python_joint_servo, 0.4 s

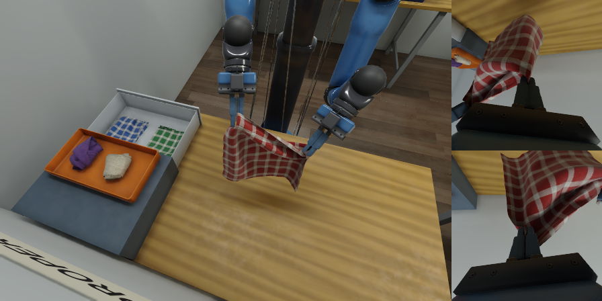R joints -18 23 136 0 -110 0, 548 -65 427, 71 23 -66, -31 95 0, 6. L joints 1 8 138 22 -100 -16, 521 142 350, 65 -36 -67, 48 88 0, 4. Torso joints 748. Base. Camera 909 60 885, -49 -22 -84, -35 94 -4
right.servo_j([-0.311, 0.397, 2.374, 0.002, -1.921, -0.008])
right.gripper.move(0.006)
left.servo_j([0.022, 0.131, 2.408, 0.390, -1.754, -0.287])
left.gripper.move(0.004)
torso.move(0.748)
base.move(0.000, 0.000, 0.000)

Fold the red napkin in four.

right.servo_j([-0.308, 0.395, 2.376, 0.007, -1.916, -0.006])
right.gripper.move(0.005)
left.servo_j([0.021, 0.132, 2.407, 0.380, -1.760, -0.292])
